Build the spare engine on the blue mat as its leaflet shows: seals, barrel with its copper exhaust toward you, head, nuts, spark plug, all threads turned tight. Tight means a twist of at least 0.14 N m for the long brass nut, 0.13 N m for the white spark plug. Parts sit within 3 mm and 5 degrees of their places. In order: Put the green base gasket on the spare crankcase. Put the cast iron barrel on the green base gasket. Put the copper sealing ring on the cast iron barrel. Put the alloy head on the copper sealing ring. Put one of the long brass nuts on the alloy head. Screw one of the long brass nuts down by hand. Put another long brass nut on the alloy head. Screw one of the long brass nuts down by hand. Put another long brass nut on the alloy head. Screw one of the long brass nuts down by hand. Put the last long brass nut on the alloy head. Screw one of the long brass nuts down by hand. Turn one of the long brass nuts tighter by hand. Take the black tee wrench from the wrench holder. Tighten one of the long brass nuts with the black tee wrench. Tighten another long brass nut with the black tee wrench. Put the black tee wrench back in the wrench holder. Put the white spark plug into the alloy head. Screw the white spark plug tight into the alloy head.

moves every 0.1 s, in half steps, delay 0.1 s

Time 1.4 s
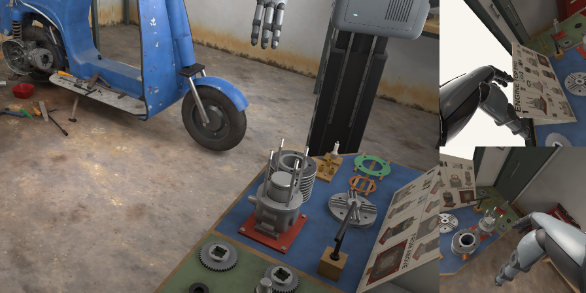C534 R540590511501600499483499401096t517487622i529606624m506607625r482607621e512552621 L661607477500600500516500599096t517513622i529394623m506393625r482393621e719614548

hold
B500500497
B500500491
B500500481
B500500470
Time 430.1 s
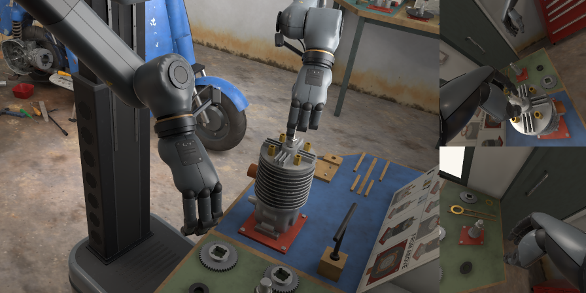C534 R503624386500600501548501412028t517524624i526569625m506569625r485569621e419522415 L553621453500600501499499600011t516473623i525434625m506456574r487460566e565577566

L501498502499382498500
L498498501499380498500i500501500
L496498501500380497500
L496498501500382497500t501496499i500505498m500500499r500500499
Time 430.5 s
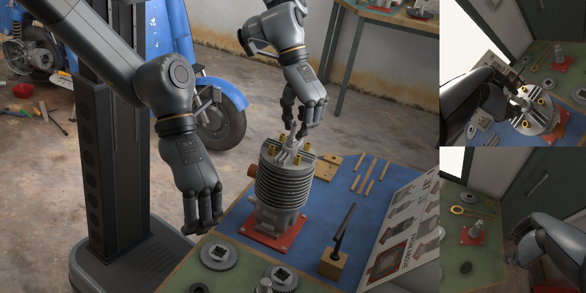C534 R503624386500600501548501412028t517524624i526569625m506569625r485569621e419522415 L553621454499600500421499562010t516473623i525435625m506456575r487460566e550591557

L497500502500412497500t501498500i500503500m500500501r500500501
L497500502503458498500t500497500i499503500
L500500503502486499500t500498501i500502501m500500501r500500501
Lt500497500i500504500
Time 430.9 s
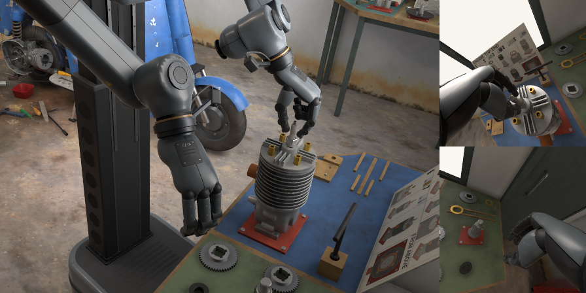C534 R503624385500600501548501412028t517524624i526569625m506569625r485569621e419522415 L552621454500600499403500525005t517469623i525439625m506456575r487460567e542594548

L501500502502498499500t500496500i500504500
Lt500496500i500505500
Lt500501500i500505500
Lt500499500i500501500
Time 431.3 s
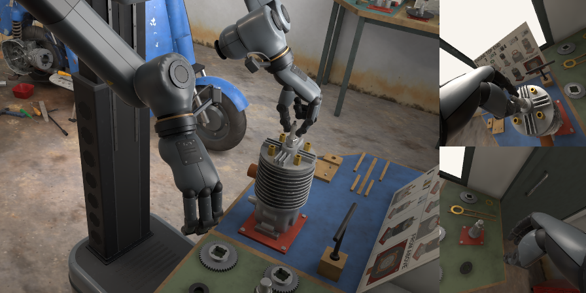C534 R503624386500600501548501412028t517524624i526569625m506569625r485569621e419522415 L552621454500600500403500524001t517467624i524443625m506456575r487460567e542594547

L500500500t501494498i500505497m500500499r500500499
Lt501489497i499509496m500500497r500500497
Li499508497
L499500498498502501500m500500497r500500497
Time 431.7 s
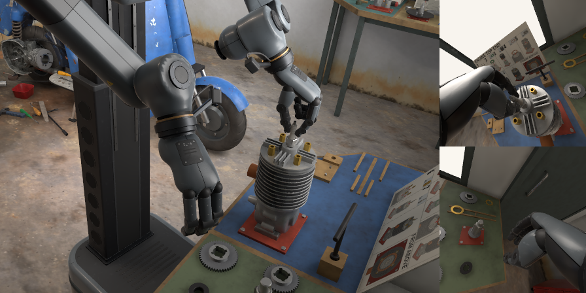C534 R503624386500600501548501412028t517524624i526569625m506569625r485569621e419522415 L552621454500600500403500524000t516466623i524444624m506456573r487460565e542594547

L499500498498516501500i499508497m500500497r500500497
L502502499500558500500t502491498i499509497m500500497r500500497e542486546
L503502498500598500500t503490497m500500497r500500497
L503502498500616503500i499510496m500500497r500500497
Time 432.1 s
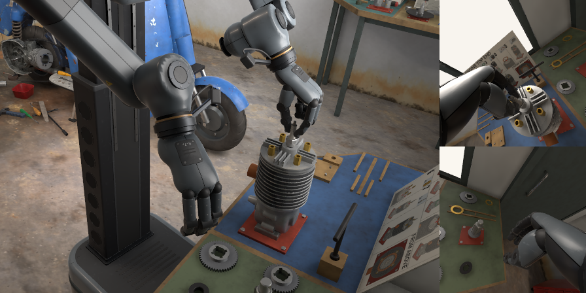C534 R503624385500600501548501412028t517524624i526569625m506569625r485569621e419522415 L552621453500600500420500561000t515466623i524444625m506456569r487460561e550591556

L500502497500620503500t503488497i499511496m500500497e568448567
L500504497498618501500t503488496i499512495m500500497r500499497
L500504497498618501500m500500497
L499504498498612501500
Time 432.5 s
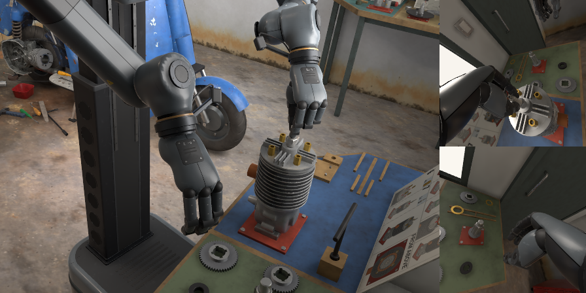C534 R503624386500600501548501412028t517524624i526569625m506569625r485569621e419522415 L552621453500600500498500600000t516465623i524444625m506456565r487459558e564578565

L499504498500606503500m500499498r500499499
L500504500500602503500
L499502498501602502500
L497502500501608502500
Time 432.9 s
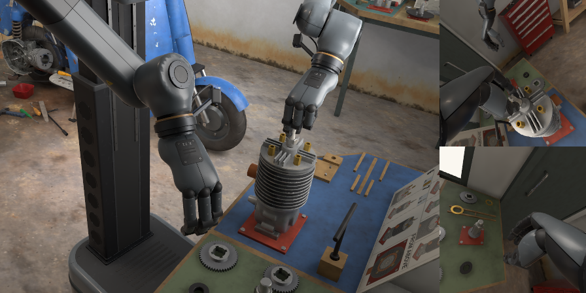C534 R503624386500600501548501412028t517524624i526569625m506569625r485569621e419522415 L552621452501600500569500573000t516465623i524444625m506455563r487458557e570566556

L497502500501614502500
L497502500501618502500t502494499i500506498
L497502502501620502500t499500500i500501500
L497500502501592502500t500501500i500499500
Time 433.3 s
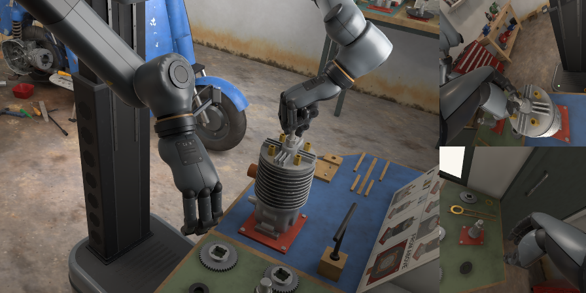C534 R503624386500600501548501412028t517524624i526569625m506569625r485569621e419522415 L551621452500600499600500494000t516466623i524443625m506455563r487458557e563561533

Lt500502500i500499500
L501502502502482499500t500502500i500498500
L504502502502428499500t500502500i500497500
L505500504502396499500t501505500i501493500m500501504r500501504
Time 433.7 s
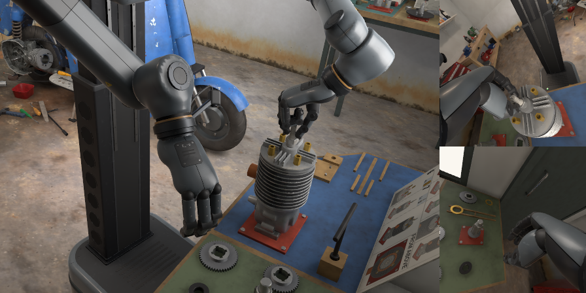C534 R503624385500600501548501412028t517524624i526569625m506569625r485569621e419522415 L551621451500600500600500501004t516468623i525441625m506455563r487458557e563562534

L505498504500384500500t501504500m500500506r500502506e540524613
L504500502500386500500m500499507r500502506
L501500502498392501500m500500506r500501505
L498500501498396501500m500501505r500500504e493544580
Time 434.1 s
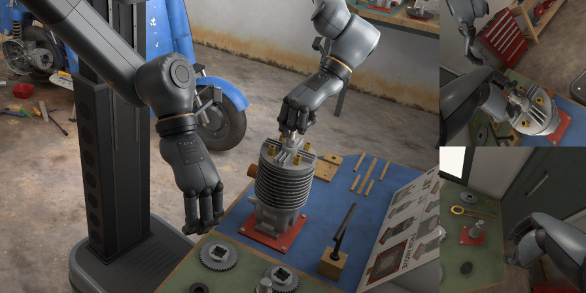C534 R503624386500600501548501413028t517524624i526569625m506569625r485569621e419522415 L553621452500600501566499575011t517472623i525435625m506455571r487460564e570566556

L498498501497396500500
L501498502499396498500m500500502e465560544
L500498503499392498500r500500501
L500498503499384498500
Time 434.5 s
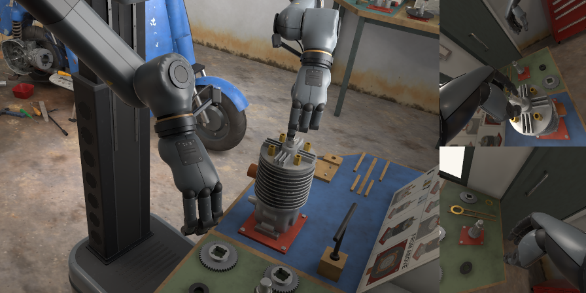C534 R503624386500600501548501412028t517524624i526569625m506569625r485569621e419522415 L553621453499600501492499600010t517472623i525435625m506456574r487460566e563579566

L498498501499382498500
L497498500499380498500t500499501i500503500
L498498501500380497500t501499500i500503499e432544423
L497498502502384499500t501494499i500507498m500500498r500500498
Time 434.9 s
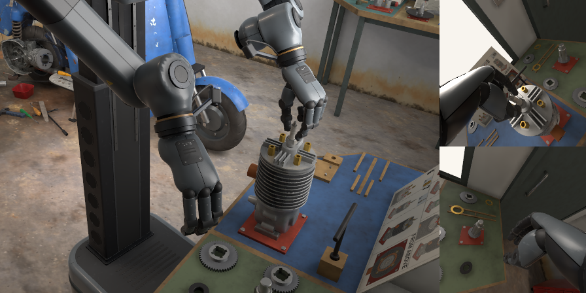C534 R503624386500600501548501412028t517524624i526569625m506569625r485569621e419522415 L552621454498600500418499557009t517472624i525437625m506456575r487460567e548592556

L498498501500424497500t500496500i500504500m500500501r500499500
L498498501502470496500t500497500m500500501r500500501
L501498502502490499500t500498501i500501501r500500501
L501500502500496500500t500502500i500504500
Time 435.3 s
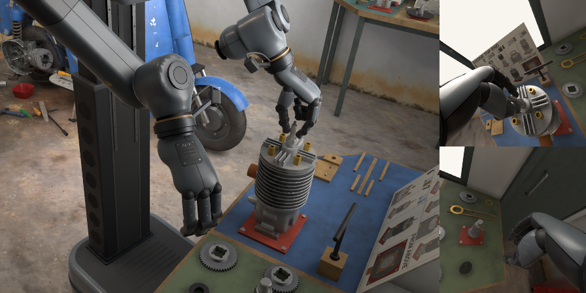C534 R503624385500600501548501412028t517524624i526569625m506569625r485569621e419522415 L552621454499600500403499525003t517468624i525441625m506456575r487460567e542594547

L501500502500500500500i500505500
L500500500502510499500i500505500
L500500497500548500500t500496499i500502499
L500502497500592500500t501490498i500506497m500500498r500500498e561478572
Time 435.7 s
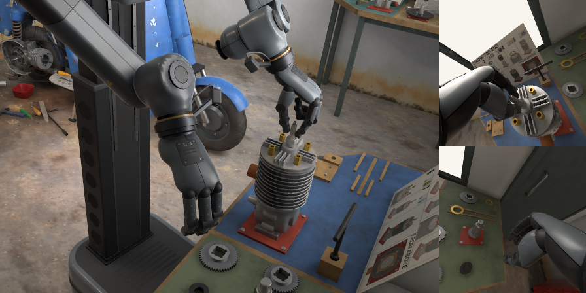C534 R503624385500600501548501412028t517524624i526569625m506569625r485569621e419522415 L552621453500600500408500539003t517470623i524445625m506456575r487460567e544594551

L501502502498614501500t501486497i499510495m500500497r500500497
L504500502498620501500t501487496i499511495m500500497r500500497
L504500499498620501500m500500497r500500497
L503502498498618501500t500489497m500500497r500500497
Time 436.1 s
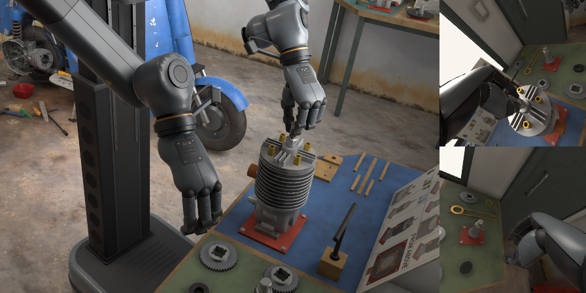C534 R503624386500600501548500412028t517524624i526569625m506569625r485569621e419522415 L552621453500600501473499596000t518466623i524445624m506456572r487460563e559584564

L503500498498610501500m500500497r500500497
L504500499498604501500m500500497r500500497
L505500496498604501500
L505500496500604503500m500500497r500499497
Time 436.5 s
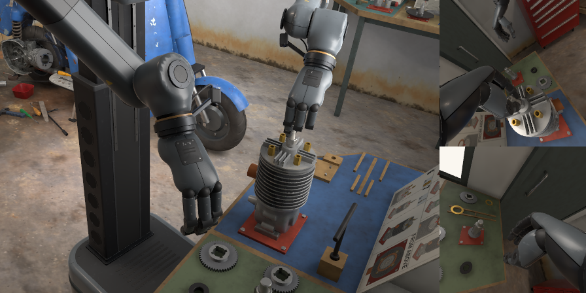C534 R503624386500600501548500412028t517524624i526569625m506569625r485569621e419522415 L552621453501600500551499586000t517465623i524445624m506456568r487460560e569569560

L502500496500606503500
L501500494498612501500m500500497
L499500496498618501500t500494498i499507497m500500499
L499500496501618502500t500499500i500501500m500500501r500500501
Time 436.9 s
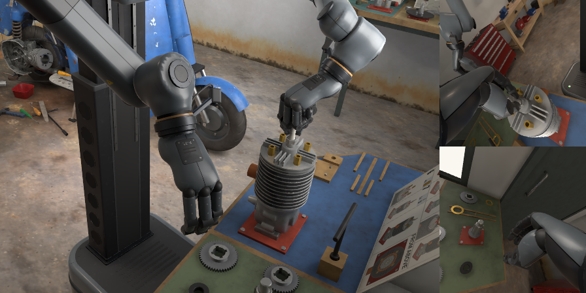C534 R503624386500600500548500413028t517524624i526569625m506569625r485569621e419522415 L551621453500600499598500520000t517465623i524444624m506456565r487459557e566564540

L498498497501598502500t500501500i500499500m500500502
L498498497500552500500t500502500i500499500
L499500498502496499500t500502500i500499500
L501500502502438499500t500502500i500499500
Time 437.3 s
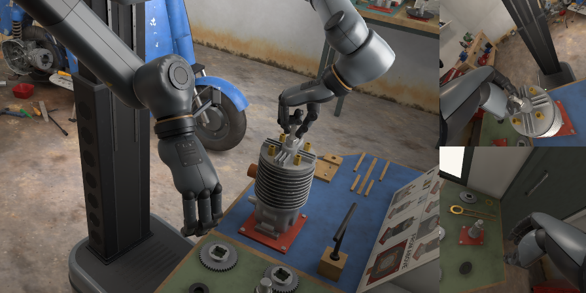C534 R503625385500600501548501412028t517524624i526569625m506569625r485569621e419522415 L551621452499600500598501481002t517468623i525442625m506456567r487459558e561561529

L505500504502400499500t500505500i501494500m500500502r500501502e542524596
L505500504500386500500t500505500m500500505r500501505
L504500502500384500500i501495500m500500506r500501506
L501500502498388501500m500500505r500500505
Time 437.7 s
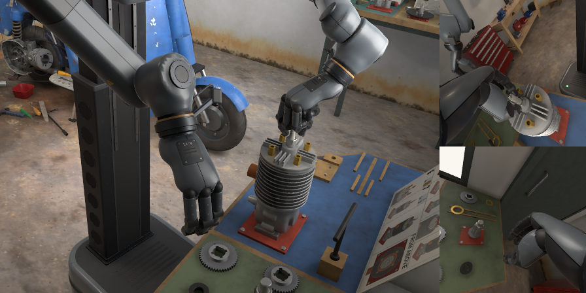C534 R504624386500600501548501413028t517524624i526569625m506569625r485569621e419522415 L552621452500600501582499558010t517473623i525436625m506456571r487460563e569566550

L500500500498396501500m500500503r500500503
L498500501498400501500i500499500m500500502r500500502
L498498501499402498500
L500498503499396498500
